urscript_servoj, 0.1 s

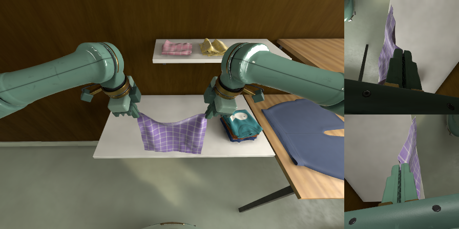R joints 84 40 -76 116 114 -110 19, 436 -125 1097, 17 14 -98, -99 0 -17, 2. L joints 83 40 -75 116 114 -111 20, 439 126 1098, 18 -13 -98, 98 1 18, 2. Torso joints 409. Base. Head 0 48. Camera 122 0 1445, 67 0 -74, 0 -100 0
servoj([1.4606, 0.6976, -1.3181, 2.0310, 1.9974, -1.9135, 0.3327]) # right
rq_move(251) # right
servoj([1.4508, 0.6934, -1.3054, 2.0250, 1.9905, -1.9289, 0.3430]) # left
rq_move(250) # left
set_torso([0.409])
set_base([0.000, 0.000, 0.0000])
set_head([0.0016, 0.8363])

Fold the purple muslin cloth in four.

servoj([1.4599, 0.7020, -1.3204, 2.0401, 2.0009, -1.9128, 0.3377]) # right
rq_move(255) # right
servoj([1.4515, 0.6978, -1.3076, 2.0342, 1.9956, -1.9288, 0.3489]) # left
rq_move(245) # left
